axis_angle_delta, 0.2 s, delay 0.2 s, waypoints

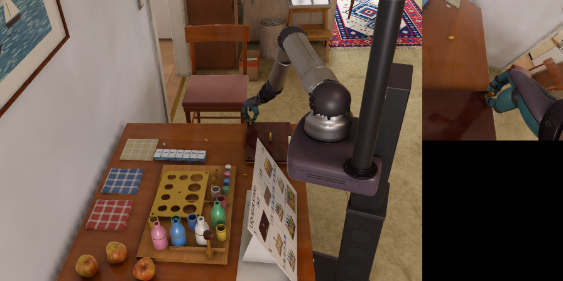R 466 -464 45, 0 0 -100, 97 -23 0, 9, tips 15 34 124, 24 59 125, 6 57 124, -10 43 56, -22 41 51. Base. Camera -72 1106 1200, 34 -72 -61, -92 -38 -7

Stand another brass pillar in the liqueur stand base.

position: 1.2 4.9 3.0; rotation: 0.82 0.49 -0.30 0.2; gripper: 2.6; thumb: 0.0 -0.9 0.0; index: 0.0 0.8 0.0; middle: 0.1 1.0 0.1; ring: 0.0 -0.2 0.8; little: 0.1 -0.2 0.6
base: 0.0 0.0 0.0
